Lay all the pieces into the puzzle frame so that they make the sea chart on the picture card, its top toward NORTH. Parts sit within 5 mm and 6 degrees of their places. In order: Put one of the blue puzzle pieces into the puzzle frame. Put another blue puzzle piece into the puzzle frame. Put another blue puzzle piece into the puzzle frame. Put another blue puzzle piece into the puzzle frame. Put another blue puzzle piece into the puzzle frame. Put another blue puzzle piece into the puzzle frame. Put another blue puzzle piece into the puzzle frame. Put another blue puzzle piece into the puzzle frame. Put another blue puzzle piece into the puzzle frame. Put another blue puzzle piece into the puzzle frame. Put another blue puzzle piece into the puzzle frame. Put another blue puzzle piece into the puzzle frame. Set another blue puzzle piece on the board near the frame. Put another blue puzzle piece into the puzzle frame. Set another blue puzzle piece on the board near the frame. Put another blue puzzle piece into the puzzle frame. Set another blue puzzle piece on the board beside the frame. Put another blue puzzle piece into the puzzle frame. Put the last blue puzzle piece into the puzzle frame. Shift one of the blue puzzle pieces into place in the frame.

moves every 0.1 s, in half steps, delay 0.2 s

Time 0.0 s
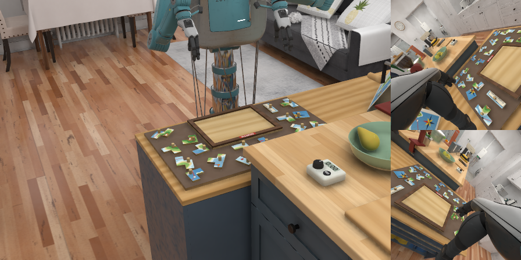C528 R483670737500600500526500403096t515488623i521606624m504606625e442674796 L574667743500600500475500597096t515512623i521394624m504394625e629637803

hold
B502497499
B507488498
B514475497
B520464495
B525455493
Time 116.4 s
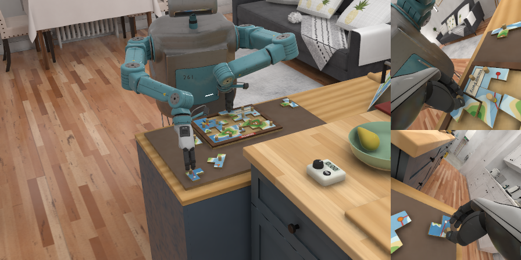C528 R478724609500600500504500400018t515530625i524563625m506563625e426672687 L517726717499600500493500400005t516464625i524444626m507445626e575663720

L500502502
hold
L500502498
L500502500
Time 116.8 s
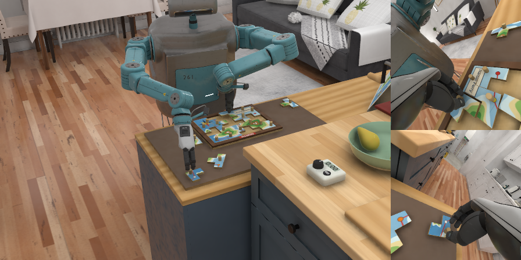C528 R478724609500600500504500400018t515530625i524563625m506563625e426672687 L517726717499600500493500400005t516464625i524444626m507445626e575663720

hold
hold
R500502500 L500502500
R500512500 L502504500
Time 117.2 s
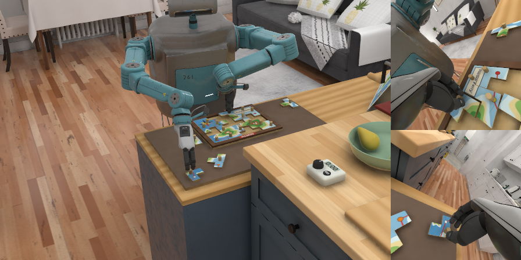C528 R478724609500600500504500400018t515530625i524563625m506563625e426672687 L517727717499600500493499400005t516464625i524444626m507445626e575663720

R502524500 L502506500e498496500
R502528500 L502506500
R502524500t500503500i499498500m500497500 L502506500t499496499
Rt500505500i499496500m500495500 Lt500499500i500501500m500501500
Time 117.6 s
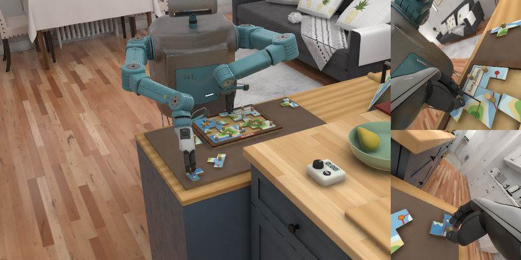C528 R478727609500600500504500400018t515530625i524563625m506563625e426673687 L517727717499600500493500400005t516464625i524444626m507445626e575663720

R500504500t500505500i500496500m500495500 Lt500501500i500499500m500499500
Rt500505500i500496500m500494500 Lt500501500i500498500m500498500
Rt500505500i500496500m500494500 Lt500502500i500497500m500497500
Rt500505500i500495500m500497500 Lt500503500i500497500m500497500
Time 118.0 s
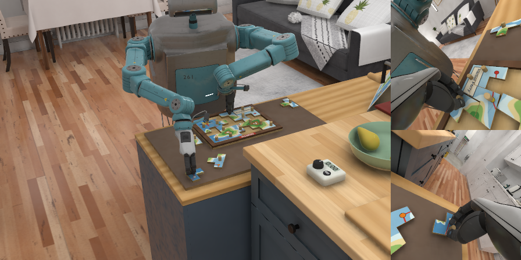C528 R478729609500600500504500400010t515534625i524559625m506559626e427675687 L518728717499600500493499400006t516465625i524444626m507445626e575663720

Rt500500499i500495500m500500499 Lt500506500i500494500m500493500
Rt500504499i500499500m500497499 Lt500507500
Rt500506498i499500499m500495498 Lm500496500
Lt499504499
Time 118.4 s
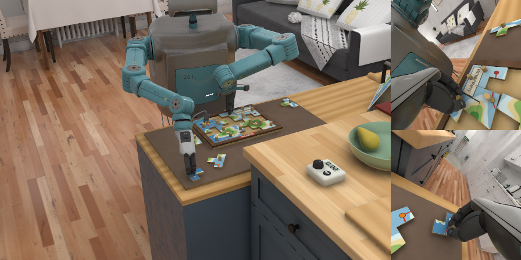C528 R478729609500600500504500400005t516536625i524555626m506557626e427675687 L518728717499600500493499400015t516469625i524439626m507439626e575663720

L500498500
R500492500i500499500 L500490500t499500500
R500482500 L500480500500498500500t500497501
R500468500 L506472496500490500500
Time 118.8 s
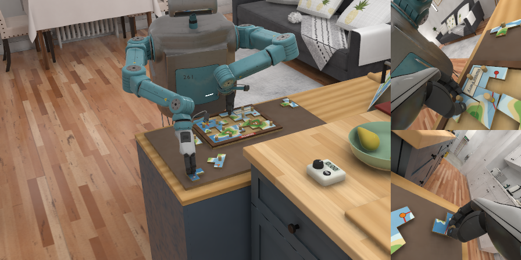C528 R478729609500600500504500400004t516537625i524556625m506556626e427675687 L518728717499600500493500400021t515473624i524437626m507436626e575663720

R500460500 L513470489500476500500t500497500
R503458508500490500500e488472499 L524476480500452500500e544486528
R507464519502476500500 L534488473500432500500e559492539
R511476535500454500500 L541496469500424500500e565498545
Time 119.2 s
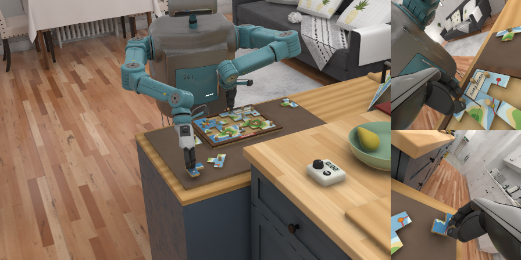C528 R478723609500600500505500400004t516537625i524556626m506556626e426672687 L520722716499600499506499400018t515470625i524437626m507436626e577661722

R518490550500436500500 L541500467500424500500e562500549
R520496556500428500500 L541500467500422500500e558502551
R522498558502426500500 L541498469500422500500e556502555
R522502558502424500500 L541500469500422500500e552502556
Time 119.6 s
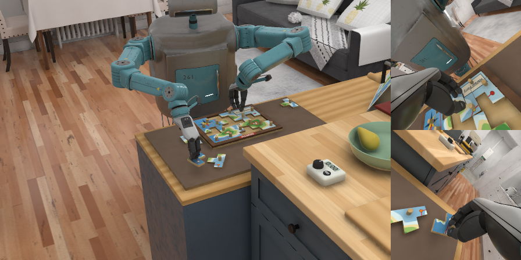C528 R481718617500600500540500408004t516537625i524556626m506556626e417669687 L528721709500600499557499418018t515470625i524437626m507436626e590660730

R522500558502424498500 L541500467500424500500e546498556
R520500558502426498500 L541500469500424500500e542500555
R520502558502426500500 L541500469500424500500e538494557
R522502558500424500500 L541500469500422500500
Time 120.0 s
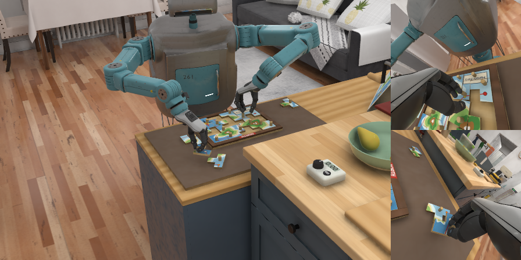C528 R486718629500600500581500442004t516537625i524556626m506556626e410672688 L536721702500600500592499461018t515470625i524437626m507436626e601660741

R522502558500424500500 L541500467498422500500
R522502558502424500500 L541502467498422500500
R522500558502426500500 L541500467500424500500e517484541
R522500558502426500500 L541498469500424500500e511478537
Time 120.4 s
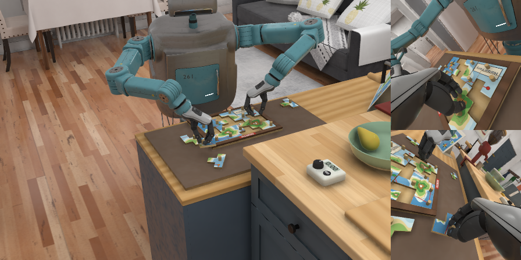C528 R490718641500600499600500492004t516537625i524556626m506556626e412676688 L545721695501600499599499517018t515470625i524437626m507436626e608659753

R520502558502426500500 L539498469500422500500e507486533
R522500558500424500500 L539500469500422500500
R522500558500424500500 L539502469500422500500
R522500556500426500500e566490505 L541498469500422500500e505508508
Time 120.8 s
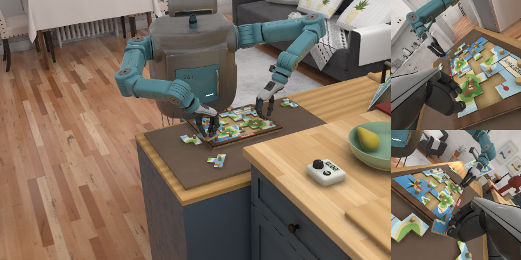C528 R494718653500600500590500544004t516537625i524556626m506556626e421678687 L553721689501600500574499567018t515470625i524437626m507436626e611656760

R520500558500426502500e568488507 L541498469500422500500e502512500
R520500558500426502500e567490511 L543500467498420500500e495502488
R520500556502426500500e565494515 L539500467498420500500e488492475
R520500552500432500500e561494515 L539500467498420500500e485490467
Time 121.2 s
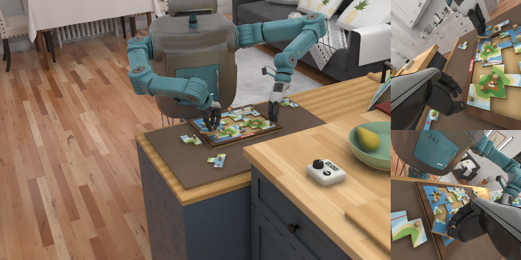C528 R499718666500600500553500585004t516537625i524556626m506556626e434677688 L562721682500600501527499596018t515470625i524437626m507436626e611657762

R518502546500442502500e549490516 L541500467500422500500e479490458
R511512533500458502500e533490511 L541500467500422498500e474490452
R505524518500476500500e518494503 L541502469500422498500e468490445
R501528508500490500500i499498499m500497499e506500502 L539502467500420498500e464490443
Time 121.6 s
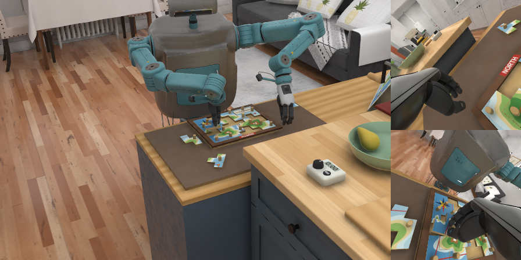C528 R503719676500600500510500599004t516537625i524556626m506556626e447675690 L570721675499600500471499596018t515470625i524437626m507436626e608655756

R502522502e502502500 L541500467500420500500e459494441
R500514500e502504500 L541500469500422500500e457498440
R500506500e500502500 L539500469500424498500e454502442
R500502500 L534498471500428498500e452506444
